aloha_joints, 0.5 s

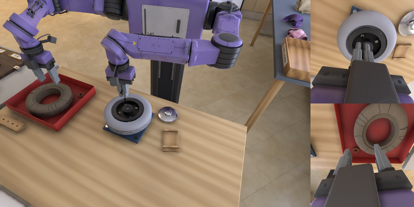R joints 126 86 58 112 -49 -114 62, 430 -420 171, 0 0 -100, 0 -100 0, 56. L joints 91 2 91 87 -53 -111 -60, 421 -102 152, 0 0 -100, 2 100 0, 8. Torso joints 712. Base. Camera 888 120 637, -67 -13 -73, -21 98 2
[1.586, 0.041, 1.593, 1.519, -0.925, -1.944, -1.046, 0.09, 2.193, 1.509, 1.021, 1.953, -0.859, -1.983, 1.086, 0.60, 0.712, 0.000, 0.000, 0.000]

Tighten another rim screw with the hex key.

[1.823, 0.035, 1.368, 1.547, -0.808, -1.666, 0.200, 0.00, 2.194, 1.509, 1.021, 1.952, -0.858, -1.984, 1.087, 0.60, 0.712, 0.000, 0.000, 0.000]
